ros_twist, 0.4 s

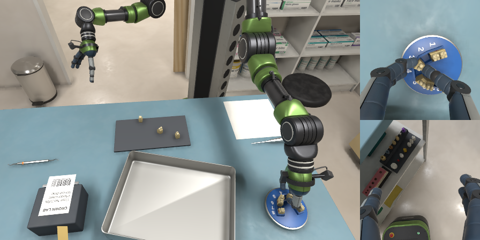R 582 -230 40, 49 0 -87, -2 -100 -1, 126, tips 0 -75 146, 12 74 147, -12 74 147. L 473 737 46, -11 14 -98, 78 62 0, 16, tips 0 12 146, 12 -12 147, -12 -29 147. Base. Camera 923 680 703, -50 -44 -75, -69 73 3

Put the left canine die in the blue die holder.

right_twist: {linear: {x: 0.000, y: 0.000, z: 0.000}, angular: {x: 0.00, y: 0.00, z: 0.00}}
right_gripper: {position: 0.126}
right_thumb: {thumb_x: 0.000, thumb_y: 0.000, thumb_z: 0.000}
right_index: {index_x: 0.000, index_y: 0.000, index_z: 0.000}
right_middle: {middle_x: 0.000, middle_y: 0.000, middle_z: 0.000}
left_twist: {linear: {x: 0.000, y: 0.000, z: 0.000}, angular: {x: 0.00, y: 0.00, z: 0.00}}
left_gripper: {position: 0.033}
left_thumb: {thumb_x: 0.000, thumb_y: 0.041, thumb_z: -0.001}
left_index: {index_x: 0.000, index_y: -0.047, index_z: 0.005}
left_middle: {middle_x: 0.000, middle_y: 0.000, middle_z: 0.000}
cmd_vel: {linear: {x: 0.000, y: 0.000}, angular: {z: 0.000}}
